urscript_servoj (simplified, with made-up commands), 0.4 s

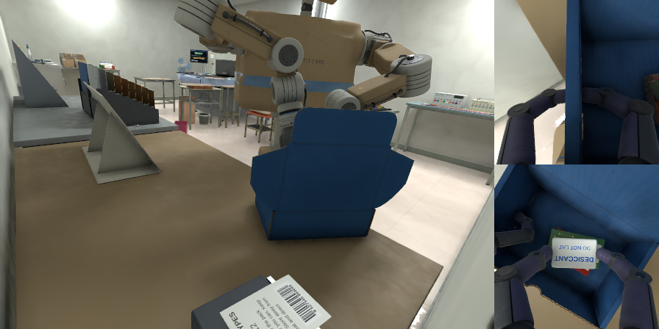R joints 97 16 -113 105 -55 -20 -125, 432 -88 91, 35 20 -92, 51 -86 0, 55, tips 0 -39 146, 0 33 146. L joints 78 -8 -115 83 -71 -44 -84, 435 54 9, 57 6 -82, 4 -100 -4, 4, tips 0 12 129, 0 -9 130. Torso joints 519. Base. Camera 928 -316 352, -91 16 -38, 14 99 8
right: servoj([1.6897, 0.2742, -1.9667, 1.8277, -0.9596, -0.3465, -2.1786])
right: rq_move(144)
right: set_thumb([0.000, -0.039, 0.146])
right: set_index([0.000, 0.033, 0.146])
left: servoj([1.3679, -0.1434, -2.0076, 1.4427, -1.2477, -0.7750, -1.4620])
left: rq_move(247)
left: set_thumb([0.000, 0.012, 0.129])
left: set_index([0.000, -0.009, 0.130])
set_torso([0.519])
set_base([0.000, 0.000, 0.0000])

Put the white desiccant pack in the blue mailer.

right: servoj([1.5854, 0.2618, -2.0193, 1.7525, -0.8661, -0.4177, -2.2761])
right: rq_move(174)
right: set_thumb([0.000, -0.029, 0.144])
right: set_index([0.000, 0.021, 0.144])
left: servoj([1.3666, -0.1440, -2.0093, 1.4406, -1.2461, -0.7762, -1.4622])
left: rq_move(255)
left: set_thumb([0.000, 0.000, 0.121])
left: set_index([0.000, 0.011, 0.116])
set_base([0.000, 0.000, -0.0003])
